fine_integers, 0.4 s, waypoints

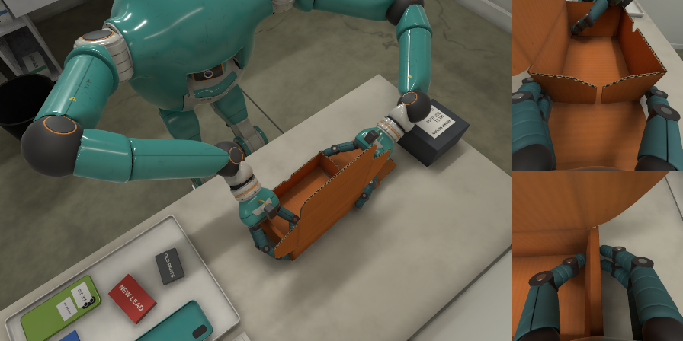R 621 -109 30, 76 9 -65, 12 -99 0, 17, tips 0 -24 146, 12 10 147, -12 10 147. L 553 91 30, 5 -88 -48, -100 -5 -1, 126, tips 0 76 145, 12 -76 145, -12 -73 147. Base. Camera 820 -270 794, -45 24 -86, 55 84 -5
62095,-10914,2954,-28009,-1779,-12977,1718,0,-2433,14563,1152,1033,14728,-1151,958,14691,55339,9149,3024,16124,-15381,9621,12610,0,7587,14467,1151,-7588,14475,-1152,-7330,14666,0,0,0

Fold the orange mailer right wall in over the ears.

62099,-10914,2955,-28005,-1782,-12976,0,0,264,13440,1151,-1120,13689,-1151,-980,13690,55321,9098,3017,16128,-15396,9636,12039,0,7104,14676,1151,-7719,14472,-1151,-7005,14851,-1,-4,0
